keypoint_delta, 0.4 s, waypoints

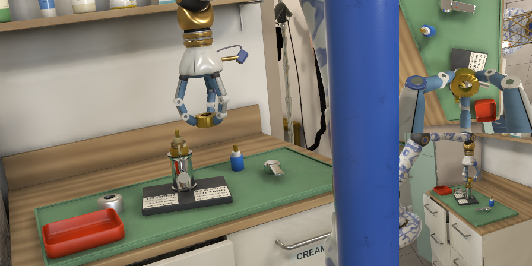R -11 219 975, -1 100 1, -29 0 -96, 41, tips 0 -29 145, 24 14 145, -25 14 145. Base. Camera 1278, -3 25 97, 99 12 0

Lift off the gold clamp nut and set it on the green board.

R557539497524500460476499537t500529485i464479474m538480473 B500500500
